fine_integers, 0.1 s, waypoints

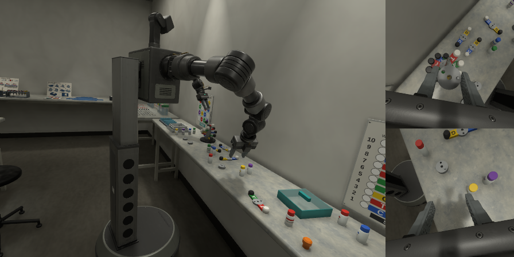R 304 -491 134, 19 47 -86, 93 -37 1, 58. L 576 116 278, 17 -52 -84, -95 -31 -1, 41. Base. Camera -413 -1085 467, 57 79 -24, 82 -56 9
30429,-49102,13373,-23025,-15627,-6276,5766,57611,11557,27822,22091,-16086,6612,4075,0,0,0

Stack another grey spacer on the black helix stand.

30392,-49091,13399,-23025,-15627,-6274,5766,57726,11330,27824,22162,-16043,6547,3544,3,-1,-1
